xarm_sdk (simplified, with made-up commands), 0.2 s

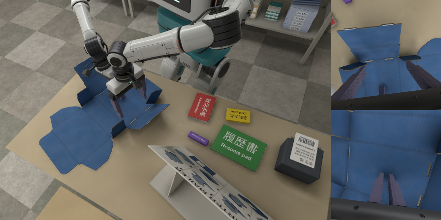R 473 -23 17, 0 29 -96, 2 -96 -29, 14. L 503 122 118, 3 -2 -100, 100 3 3, 113. Base. Camera 737 596 823, -36 -42 -83, -70 71 -6
right.set_servo_cartesian([473.0, -23.0, 17.4, -163.0, -0.5, 1.2])
right.set_gripper_position(91)
left.set_servo_cartesian([503.4, 121.8, 117.6, 178.2, 1.1, 91.5])
left.set_gripper_position(748)
base.move(0.0, 0.0, 0.0)

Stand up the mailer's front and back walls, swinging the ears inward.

right.set_servo_cartesian([470.0, -23.6, 1.8, -163.1, 0.1, 1.5])
right.set_gripper_position(96)
left.set_servo_cartesian([545.6, 122.2, 112.9, 176.3, 1.0, 91.5])
left.set_gripper_position(848)
base.move(0.1, 0.1, 0.0)
